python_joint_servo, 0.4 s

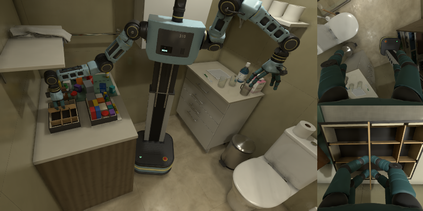R joints 3 34 51 55 18 -85 -85, 250 -671 81, 0 0 -100, 90 44 0, 0, tips 19 -8 130, 19 7 131, -19 7 131, -19 -7 131. L joints 147 -13 119 115 -141 -65 16, 326 464 459, 0 0 -100, 0 -100 0, 112, tips 19 66 131, 19 -66 131, -19 -66 131, -19 66 131. Torso joints 919. Base. Camera 1070 -127 863, -77 8 -64, -1 99 13
right.servo_j([0.055, 0.598, 0.894, 0.963, 0.313, -1.485, -1.478])
right.gripper.move(0.000)
right.move_thumb(0.019, -0.008, 0.130)
right.move_index(0.019, 0.007, 0.131)
right.move_middle(-0.019, 0.007, 0.131)
right.move_ring(-0.019, -0.007, 0.131)
left.servo_j([2.563, -0.235, 2.070, 2.000, -2.457, -1.137, 0.273])
left.gripper.move(0.112)
left.move_thumb(0.019, 0.066, 0.131)
left.move_index(0.019, -0.066, 0.131)
left.move_middle(-0.019, -0.066, 0.131)
left.move_ring(-0.019, 0.066, 0.131)
torso.move(0.919)
base.move(0.000, 0.000, 0.000)

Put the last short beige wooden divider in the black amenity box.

right.servo_j([0.102, 0.618, 0.865, 0.810, 0.305, -1.374, -1.495])
right.move_thumb(0.019, -0.003, 0.128)
right.move_index(0.019, -0.002, 0.127)
right.move_middle(-0.019, -0.002, 0.127)
right.move_ring(-0.019, 0.002, 0.127)
